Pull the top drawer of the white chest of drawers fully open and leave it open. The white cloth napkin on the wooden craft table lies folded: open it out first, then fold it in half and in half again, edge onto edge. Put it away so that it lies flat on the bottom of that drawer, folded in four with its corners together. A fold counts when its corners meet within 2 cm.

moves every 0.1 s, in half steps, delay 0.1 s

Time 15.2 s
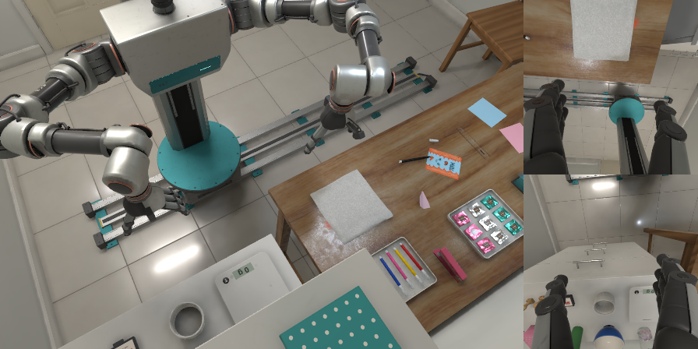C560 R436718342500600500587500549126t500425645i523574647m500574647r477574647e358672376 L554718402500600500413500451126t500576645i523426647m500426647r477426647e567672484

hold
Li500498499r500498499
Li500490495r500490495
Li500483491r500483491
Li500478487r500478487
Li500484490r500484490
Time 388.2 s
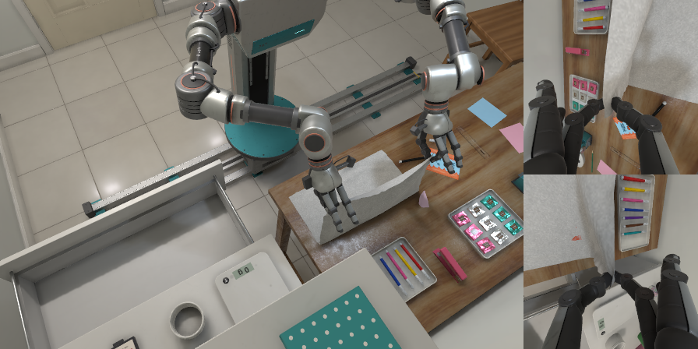C560 R550731355524587458543451424000t500495643i523583643m500506649r477578645e459690418 L629732397515587453452548574000t500508646i523413641m500493648r477422645e633673506

R478526540507500504500 L478526540507500504500e510486517
R480524538507500504500 L478524538507502504500e511490515
R482522533507500504500 L483520535507502504500
R486518525505500503500 L487518528
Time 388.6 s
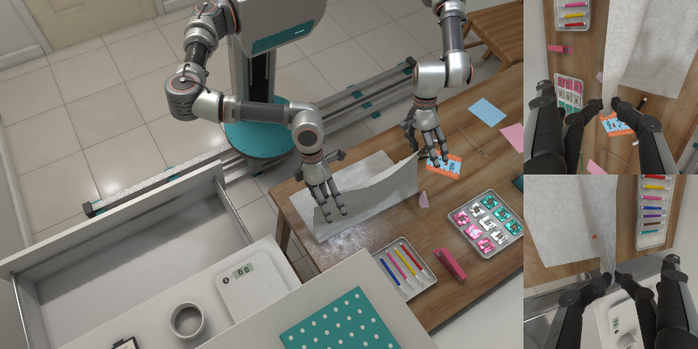C560 R544737364522590462544456421000t500495643i523583643m500506649r477578645e453691418 L624737406512590457452543576000t500508646i523413641m500493648r477422645e636670510

R489514520 L489514518504500501500
L494506509
R498502501502500500500
R500500500
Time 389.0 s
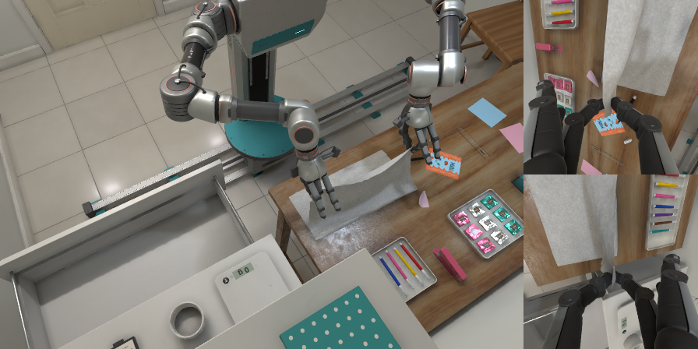C560 R542740368520591464545459421000t500495643i523583643m500506649r477578645e450692418 L622740410511591460452540578000t500508646i523413641m500493648r477422645e637669512

hold
hold
hold
hold
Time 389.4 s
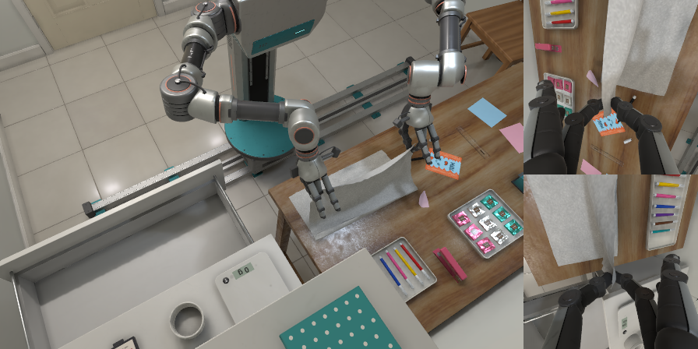C560 R542740368520591465545459420000t500495643i523583643m500506649r477578645e450692418 L622740410511591460451540578000t500508646i523413641m500493648r477422645e637669512

hold
hold
R507494487498500500500 L504498491498500500500
R515488473496500499500e521490499 L511494480496500499500
R522482462495500497500 L515492471494498499500
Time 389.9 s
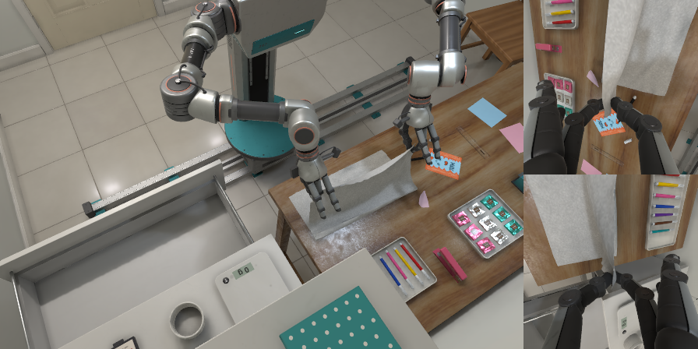C560 R542739367520591464545459420000t500495643i523583643m500506649r477578645e451692418 L622739410511591459452541577000t500508646i523413641m500493648r477422645e637669512

R525478457493500496500 L519492466493498496500
R526480453491500496500 L520490462493500496500
R527480451491500496500 L520488460493500496500
R527486451491500496500 L522490460491498496500
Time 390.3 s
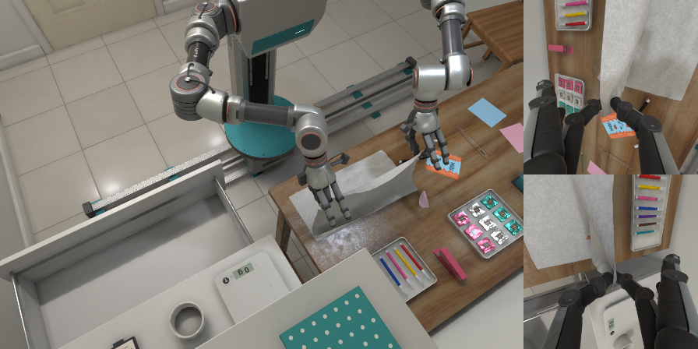C560 R548735358523589460544454423000t500495643i523583643m500506649r477578645e457691418 L626737402513589455452545575000t500508646i523413641m500493648r477422645e635672509

R529492449491500496500 L522490462491498496500
R529502449491500494500e537504501 L520490462491500496500
R529510449489500493500 L520492460489500495500
R528514451489500495500 L518494461489498495500
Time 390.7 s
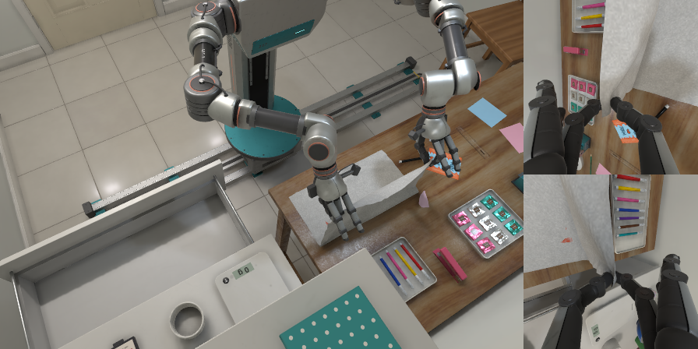C560 R554733347526586455542448425000t500495643i523583643m500506649r477578645e466691418 L631735394516585450453551572000t500508646i523413641m500493648r477422645e633675504

R528514453489502495500 L517494465489498495500
R525512457491502496500 L516496469491498496500
R519512464493500496500 L513496474493498496500
R515508471493500496500 L509496480493500496500
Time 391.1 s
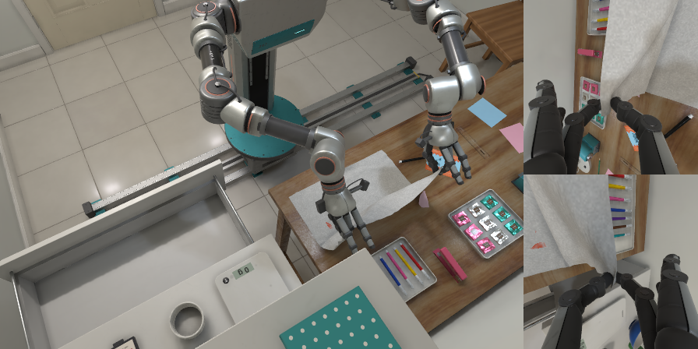C560 R560736337528581449540442429000t500495643i523583643m500506649r477578645e476695418 L635734386520581445454557567000t500508646i523413641m500493648r477422645e630679501

R512506478495500497500 L508496485
R507504489 L504498493
R503502497498500500500
hold
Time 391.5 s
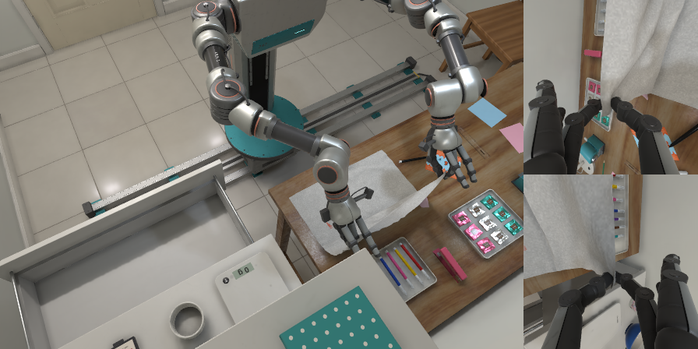C560 R563737332530579447539439431000t500495643i523583643m500506649r477578645e481697419 L637733382521579442455560566000t500508646i523413641m500493648r477422645e628681499

L500498500
hold
hold
hold
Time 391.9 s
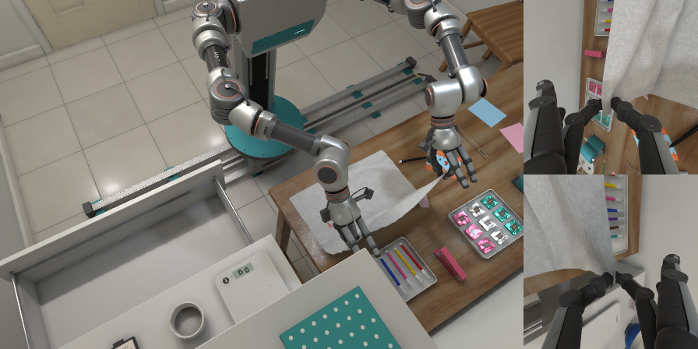C560 R563737332530579446539439431000t500495643i523583643m500506649r477578645e481697419 L637733382521579442455560566000t500508646i523413641m500493648r477422645e628681499

hold
hold
hold
hold
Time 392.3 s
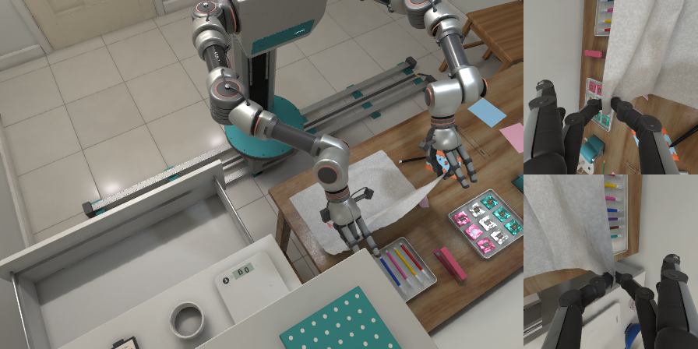C560 R563737332530579446539439431000t500495643i523583643m500506649r477578645e481697419 L637733382521579442455560566000t500508646i523413641m500493648r477422645e628681499

hold
hold
hold
R492496515502500500500 L495500511502500500500
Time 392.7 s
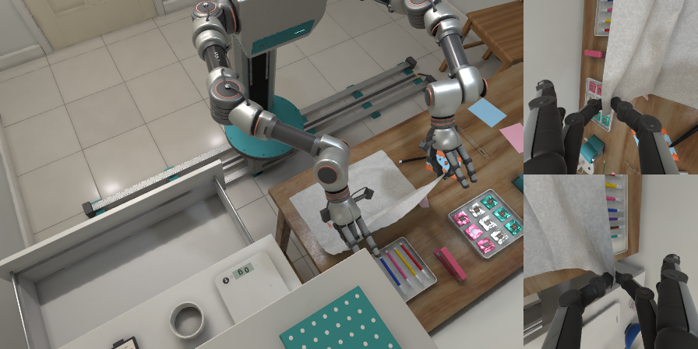C560 R563737332530579446539439431000t500495643i523583643m500506649r477578645e481697419 L637733382521579442455560566000t500508646i523413641m500493648r477422645e628681499

R485490529504500501500 L490500522505500503500
R478486538505500503500e458480496 L486502530509500504500
R475488541505500503500 L486508532511502505500
R475494541507500504500 L486516532511502505500
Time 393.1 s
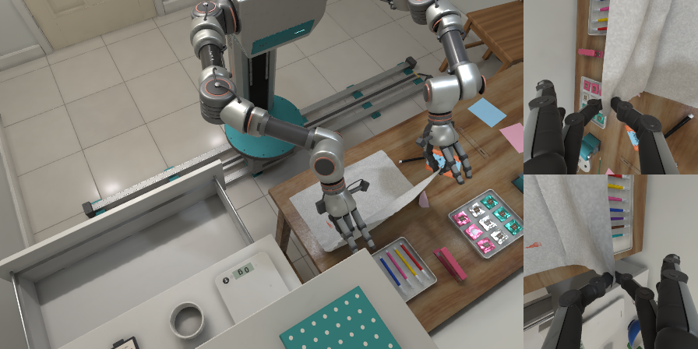C560 R559735338528581448539441429000t500495643i523583643m500506649r477578645e475695418 L635734387519582446453556568000t500508646i523413641m500493648r477422645e630679501

R475504541509500504500 L485520529509502504500
R475512541509500504500 L485524529509500504500e508490510
R478518540509500504500 L486524530507500504500
R478522538509500504500 L485522529507502504500
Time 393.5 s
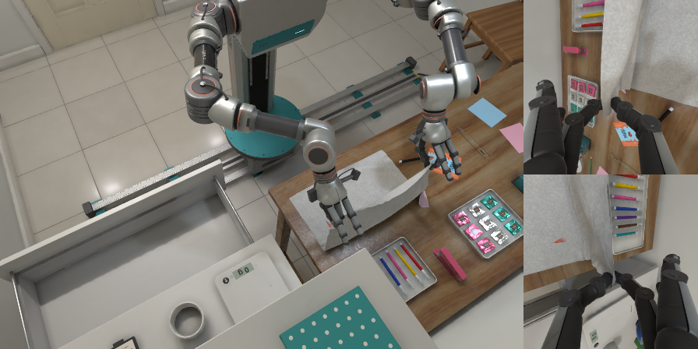C560 R554736347526584453541446426000t500495643i523583643m500506649r477578645e465694418 L631738394516586451452550572000t500508646i523413641m500493648r477422645e632677504

R478526538509500504500 L485522529508502502500
R479528536509500504500 L486522530508500502500
R479528536509500504500e477500501 L485522529507500504500
R481526536509498504500 L486518525
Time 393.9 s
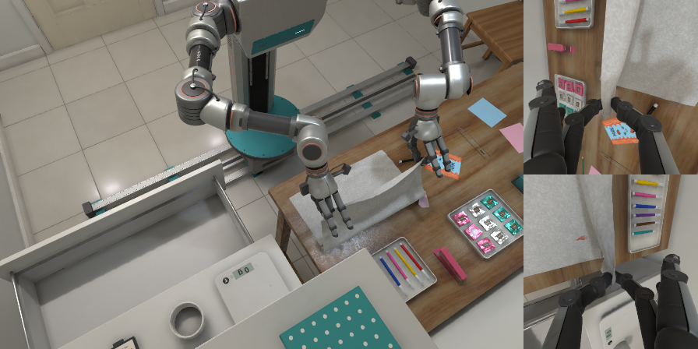C560 R549742355523588458543452423000t500495643i523583643m500506649r477578645e459695417 L628743401514588455452545575000t500508646i523413641m500493648r477422645e635675506

R482522533507500504500 L488516522503500503500
R486520525505500503500 L491514518504500501500
R489516518503500503500 L492512515504500501500
R493508511
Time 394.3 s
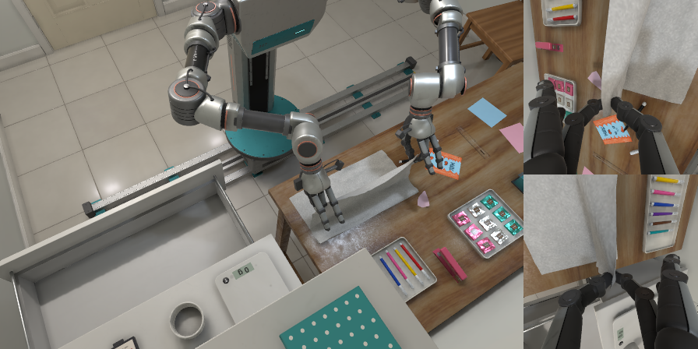C560 R545747362521590462544457421000t500495643i523583643m500506649r477578645e454696417 L625747405513590458451543576000t500508646i523413641m500493648r477422645e637675508

R499502504502500500500
L500500500
hold
R500500500
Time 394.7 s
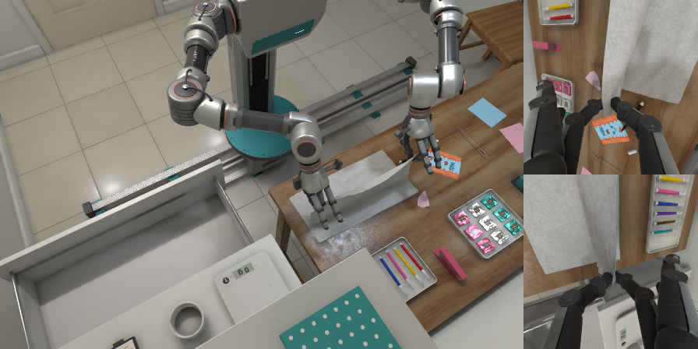C560 R545748363521591463544458421000t500495643i523583643m500506649r477578645e453696418 L625747406512590458451542577000t500508646i523413641m500493648r477422645e637675509

hold
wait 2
R493510511502500500500 L495512511502502500500
R488522522 L488522522504502501500
R485528527503500503500 L485530529503500503500e516512510
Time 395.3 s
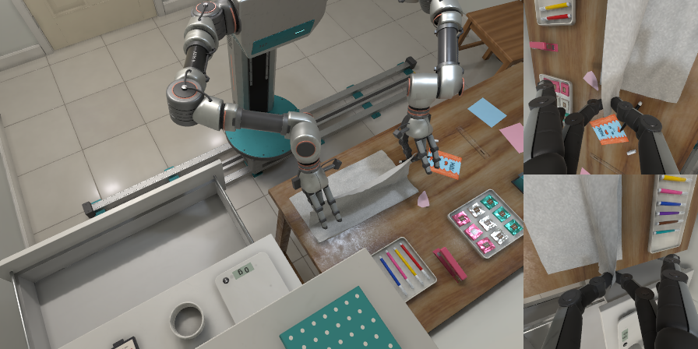C560 R544749364520591464544459421000t500495643i523583643m500506649r477578645e453696418 L624749407512590459452541577000t500508646i523413641m500493648r477422645e637675509

R482530531 L484532531503500503500e518514511
R484534533504500501500 L484536531504500501500
R482534531506500501500 L484534531504500501500
R482536531505500503500 L482534531503500503500
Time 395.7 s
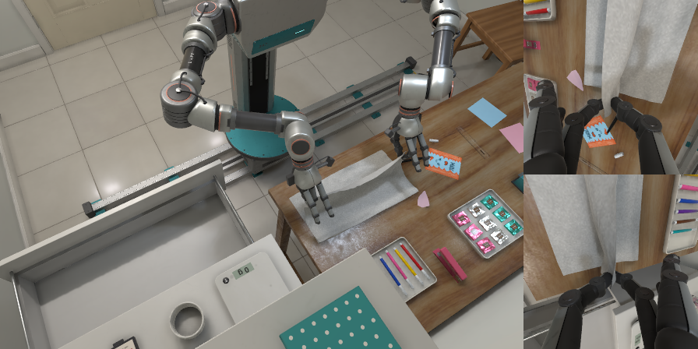C560 R540756371519592466545461420000t500495643i523583643m500506649r477578645e448699418 L620756414511592461451539578000t500508646i523413641m500493648r477422645e640677511

R482536531503500503500e485508502 L484536531503500503500
R485538529503500503500e485508502 L484538531504500501500
R485536527504500501500 L485538529504500501500
R484536525504500501500 L486536525503502503500e512520503
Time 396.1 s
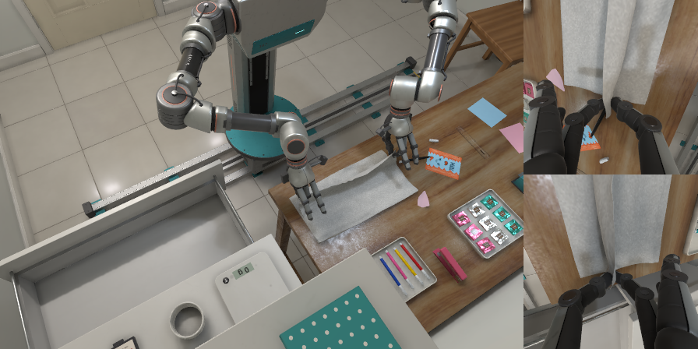C560 R536764378517593468546464419000t500495643i523583643m500506649r477578645e444701418 L617764421509593463451536579000t500508646i523413641m500493648r477422645e642678512

R486532521504500501500 L488532522503502503500e515526506
R492524517 L491526518e510520502
R495516513 L493518513502500500500e504510501
R497508505 L496508507e500506498
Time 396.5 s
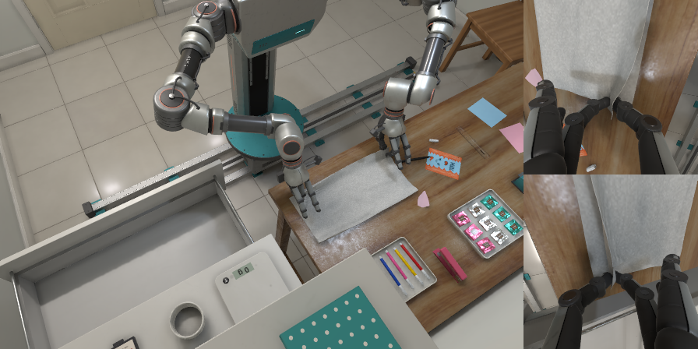C560 R534770382517594470546466418000t500495643i523583643m500506649r477578645e441704419 L614771425508593465451534580000t500508646i523413641m500493648r477422645e644682513

hold
R500500500
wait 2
Rt500531478i500505497m500448451 L498502501t500463473m500551454
R498502501t500520487m500459467r500506497 Lt500474482i500496497m500539470r500494497
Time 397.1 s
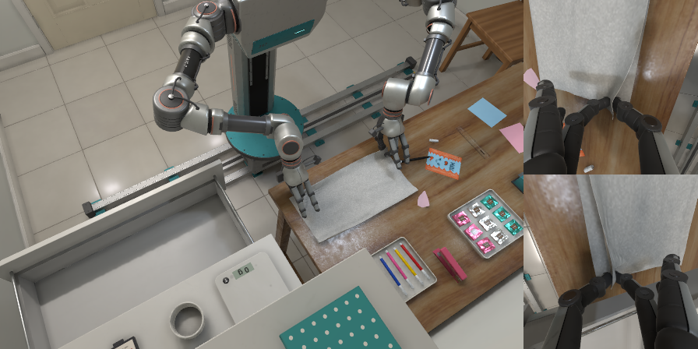C560 R533771383517594470546466418000t500495643i523583643m500506649r477578645e441705419 L614771426508593465451534580000t500508646i523413641m500493648r477422645e644682513

R497504503t500498498i500510493m500489490r500516490 L497502503t500497494i500492494m500510491r500486492
Rt500482502i500514490m500515497r500518489 L497502503t500515499i500486489m500486499r500477485
Rt500478503m500519498 Lt500519500i500486489m500482500
Rt500477503i500510492m500521498r500511492 Lt500521501m500479501
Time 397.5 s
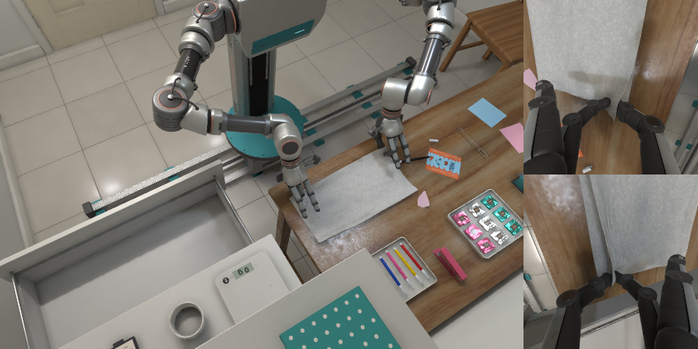C560 R533771383517594470546466418000t500492642i523589640m500508647r477590639e440705419 L613772427508593465451534580000t500510643i523410639m500492645r477410639e644682513

Rt500488501i500504496m500511500r500508493 Lt500511501i500493494m500489501r500494495
R500500502t500496500i500504497m500503500r500506495 Lt500504500i500494495m500497500
Ri500503498m500499501
R500500500
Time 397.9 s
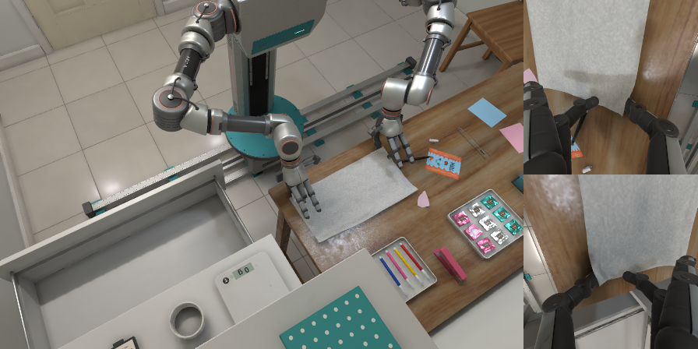C560 R533771383517594470546466418035t500473645i523596635m500525646r477601630e440705419 L613772427508593465451534580034t500526645i523402633m500475647r477398630e644682513

Rt500501500i500504497 Lt500499500m500501500
Ri500504496
hold
Ri500503497
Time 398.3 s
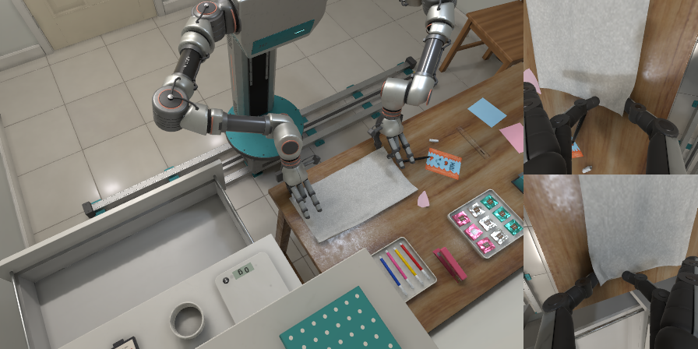C560 R533771383517594470546466418033t500474645i523600632m500524646r477602629e440705419 L613772427508593465451534580032t500526645i523398629m500476646r477397629e644682513

hold
hold
R493498511 L495498511
R486494521i500504496 L488494524
R483478529 L484480531
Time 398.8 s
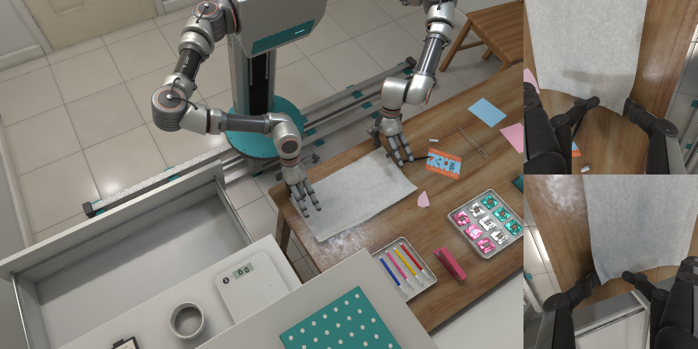C560 R532771385517594470546466418033t500474645i523600631m500524646r477602629e439705419 L612772428508593465451534580032t500525645i523398629m500476646r477397629e644682513

R483462529 L481468534
R491450518501492504500 L482456524503492503500
R501448506502486507500 L485452513507486506500
R510460494504480509500 L488462499509482506500
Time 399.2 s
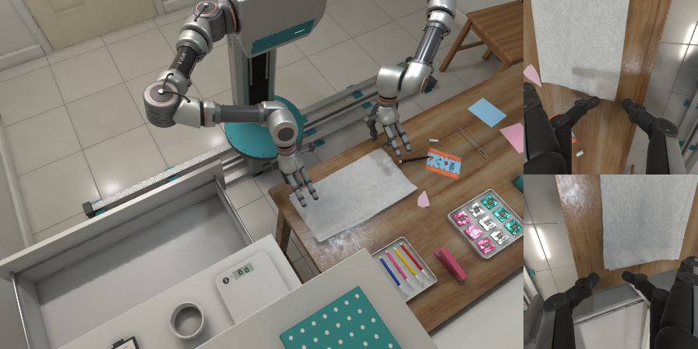C560 R529762389517594471550466420033t500474645i523600631m500524646r477602629e435702421 L608764434508594467447532579032t500525645i523398629m500476646r477397629e645676517

R514474485505476512500e522474495 L492474490508478508500
R515480481506476510500e528474495 L493480486508476508500
R513480481504476509500 L495480488510476509500
R513480483502478509500 L495480488508478508500
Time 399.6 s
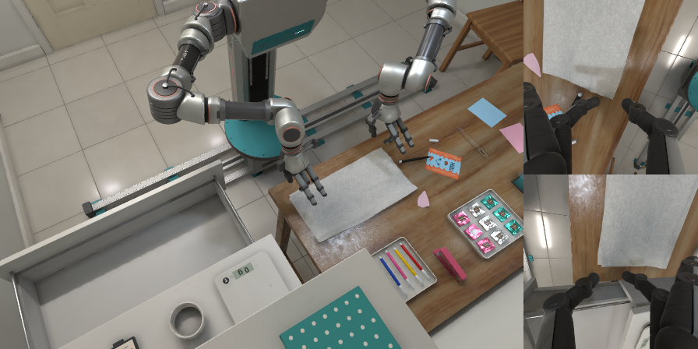C560 R532757387515596476563472427033t500474645i523600631m500524646r477602629e439697420 L607758433507596473435525572032t500525645i523398629m500476646r477397629e643674515

R512480484502480509500 L495482488506480508500e486492488
R512484486502482509500 L494486490506482508500
R509488490502484507500 L496488493507486506500
R506490491503486505500 L497490495505488503500
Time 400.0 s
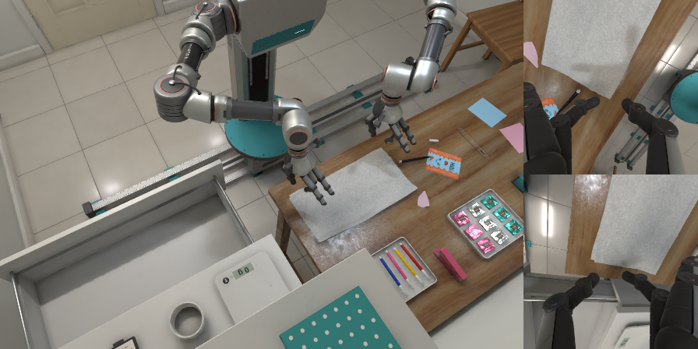C560 R535753384511597481577479439033t500474645i523600631m500524646r477602629e445694419 L605754430505598480422516561032t500525645i523398629m500476646r477397629e640673513

R504492493501490504500 L497492495503490503500
R503496497 L499494498
L500498500
R500500500500500500500
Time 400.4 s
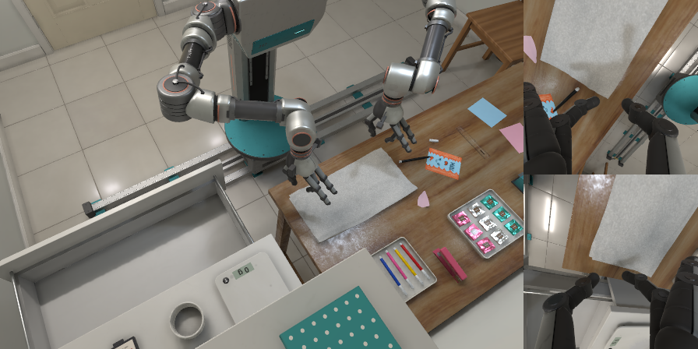C560 R535751382510598482581481444033t500474645i523600631m500524646r477602629e447693419 L605753430504598483419513557032t500525645i523398629m500476646r477397629e639673511

hold
R500500498500498500500t500497500m500503500 L499500498500498500500t500503500m500497500
R501498496500494502500t500494500m500506500 L491498494507490498500t500506500m500494500
R504498493500490502500 L484498490515482498500
R505498489498486501500t500496500 L479496486519478498500
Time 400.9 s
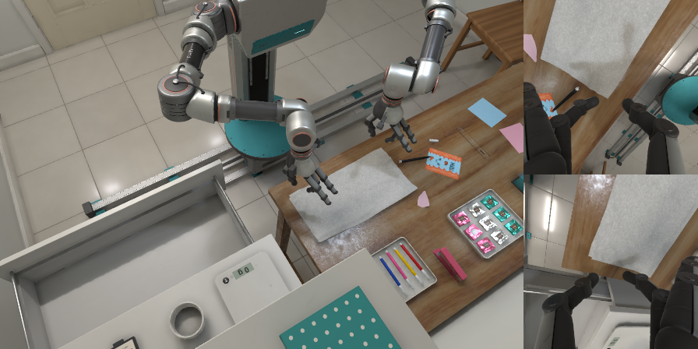C560 R536751382510598482582482446036t500472645i523600631m500526647r477602629e448693418 L604752429505599485417513554036t500527645i523398629m500474647r477397629e637673510

R505498487497484503500 L481496487517472498500
R505496487499480504500 L487498493508442500500
R508496485499478504500 L496500499498412501500e480486491
R508496485497478503500 L500500500491398502500
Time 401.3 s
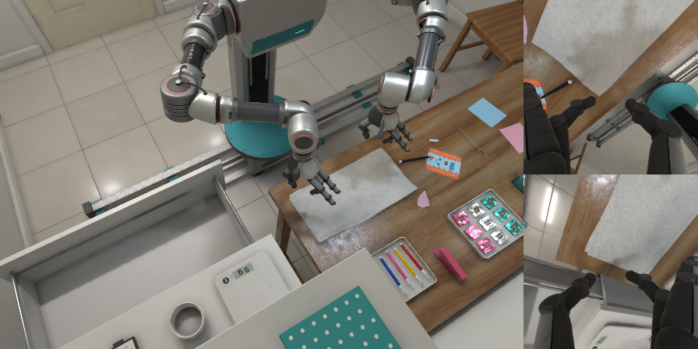C560 R537751379510598482588483456044t500468645i523600631m500530647r477602629e450693418 L601752427507600498405508530043t500531645i523398629m500470647r477397629e629674502

R508496485497476503500 L502498500491394502500e501498502
R508496483497476505500 L500500500491394502500
R509496482497476505500 L500502500491394502500
R508496483497476503500 L500500500491394504500e502502500
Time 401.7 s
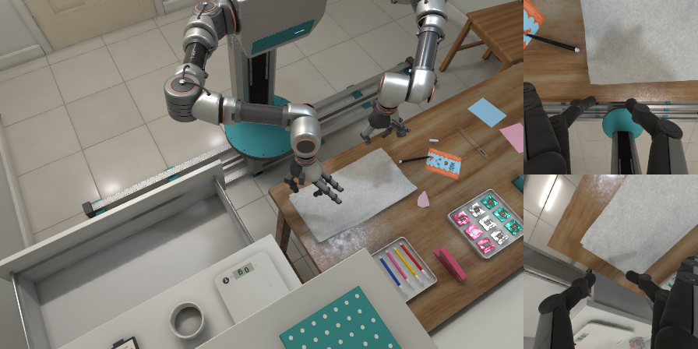C560 R539750376510598482595485473044t500468645i523600631m500530647r477602629e453692418 L601752427508600498412506453043t500531645i523397629m500470647r477397629e628672502

R508496485497476503500 L500500500491394504500
R508496483497476505500 L500500500493394502500e502504500
R508498483497476505500 L500500500493394502500
R506498483497476503500 L500502500491392502500
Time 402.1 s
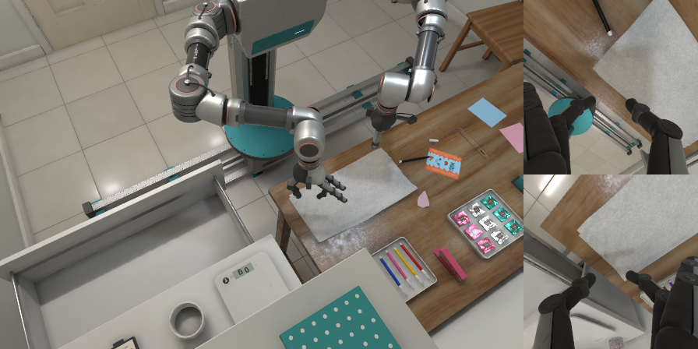C560 R540749372510598482599488492044t500468645i523600631m500530647r477602629e456692418 L601752427508600497473500404043t500531645i523397629m500470647r477397629e628672502

R506496485497476503500 L500500500491394502500e500500500
R506496485499476506500 L500498500493394504500
R508496483499478506500 L500500500493394504500e500500500
R510496484497478503500 L500500500491394502500e504506499
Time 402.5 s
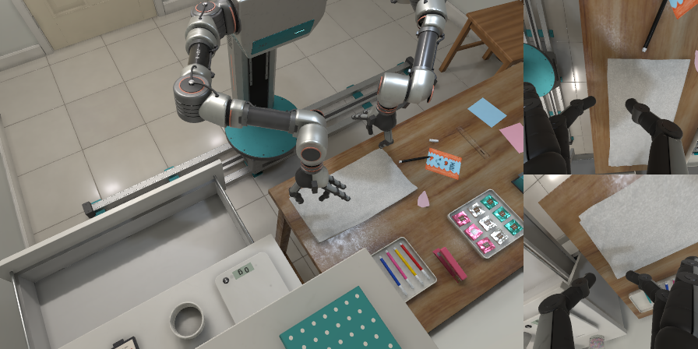C560 R542748369510598482599492511044t500468645i523600631m500530647r477602629e459692418 L601752427507600498551494414043t500531645i523397629m500470647r477397629e628671502

R508496483497476503500 L496500499491398502500
R506498485497478503500 L484504490495426503500
R505498487497480503500 L470506480498454501500
R505498487497482503500 L461508476498464501500
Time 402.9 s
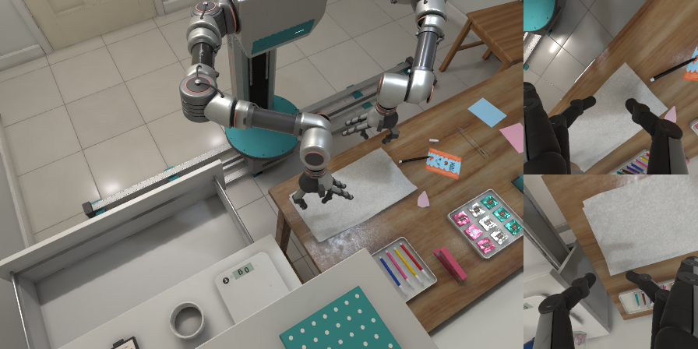C560 R544747366510598482596495528044t500468645i523600631m500530647r477602629e463692418 L599752426507600497595492468043t500531645i523397629m500470647r477397629e627672501

R505496487497484503500 L457508475496466501500
R507496489497484503500e514492501 L457508475496466501500
R506496491500486502500 L459510475498466501500
R504498493500488502500 L457510475498464501500e463520474
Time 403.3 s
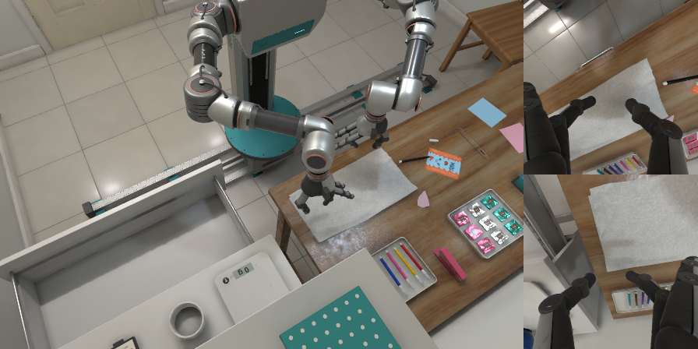C560 R545747363510598482592498540044t500468645i523600631m500530647r477602629e465692418 L590754421508600497600492495043t500531645i523397629m500470647r477397629e619674495

R502500492498490501500 L457508475498464501500e467526475
R501500494498492501500 L459508475496466499500e465522477
R501498496500494502500 L460508478496470499500
L464506479498472501500
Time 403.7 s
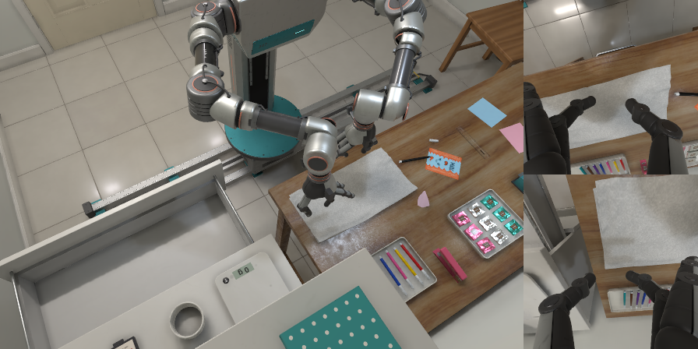C560 R546746361510598482588500547044t500468645i523600631m500530647r477602629e467692418 L581756415508600498597493522043t500531645i523397629m500470647r477397629e610678490

L468508480498474501500
L473506483498478501500
L477504486498482501500
R502500500 L482504489498486500500
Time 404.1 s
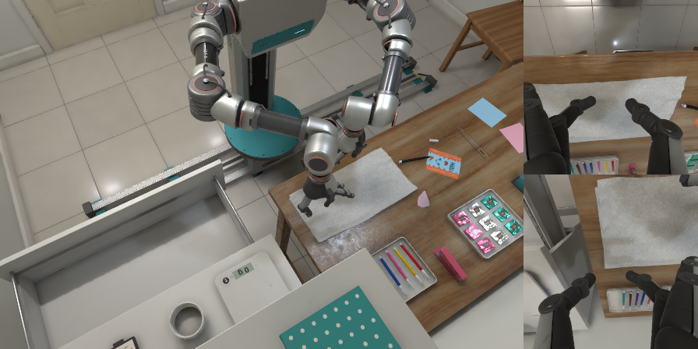C560 R546746361510598482587500549044t500468645i523600631m500530647r477602629e468691418 L574757411508600498591494541043t500531645i523397629m500470647r477397629e603682486

L485504492498488500500
hold
hold
R500500500
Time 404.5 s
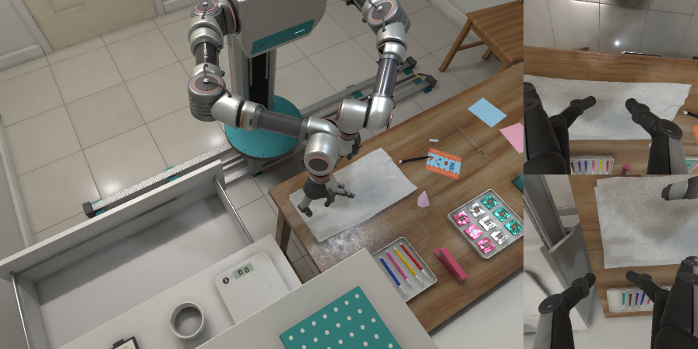C560 R546746361510598482587500549044t500468645i523600631m500530647r477602629e468691418 L571758409508600497587495549043t500531645i523397629m500470647r477397629e600683485

hold
L500504498
L502522492
L505544487e497546489
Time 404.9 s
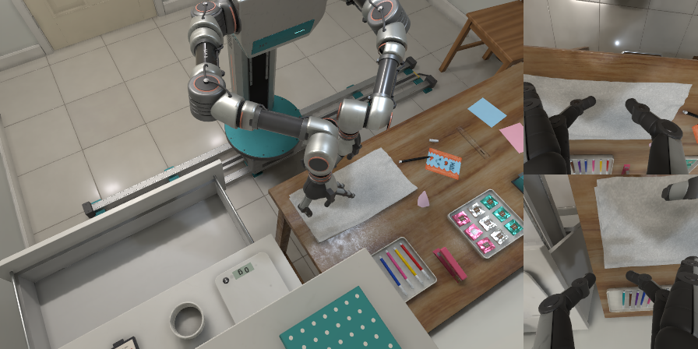C560 R546746361510598482587500549044t500468645i523600631m500530647r477602629e468691418 L571758409508600497587495549043t500531645i523397629m500470647r477397629e600683485

L508552483e499558489
L508552483
L506542485
L505532489
